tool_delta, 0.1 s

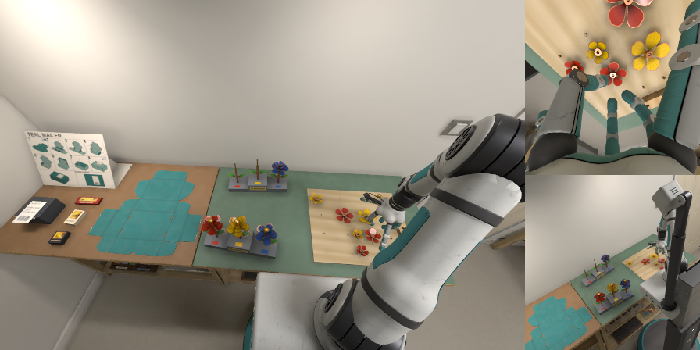R 492 770 382, -1 100 0, 100 1 0, 31, tips 0 -23 146, 113 -37 129, 14 19 146, -14 19 146, -112 -37 129. Base. Camera 895, 0 76 65, 100 0 0

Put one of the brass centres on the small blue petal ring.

R469544513499500500501t500500500i500500500m500500500r500500500l499500499
